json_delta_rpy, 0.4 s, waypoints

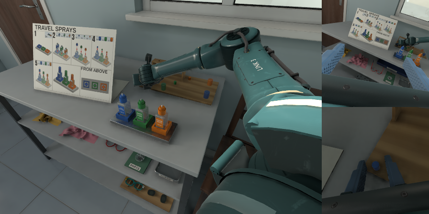R 645 -437 31, 69 -40 -61, -50 -87 0, 34. L 342 312 284, 71 -70 -7, -70 -71 3, 110. Base. Head -41 40. Camera 93 -56 430, 58 -50 -64, -66 -75 0

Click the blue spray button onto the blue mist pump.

{"right": {"position": {"x": 2.9, "y": -1.2, "z": -5.0}, "rotation": {"roll": 0.1, "pitch": 0.0, "yaw": 0.0}}, "base": {"forward": 0.0, "left": 0.1, "turn_left": 0.0}}
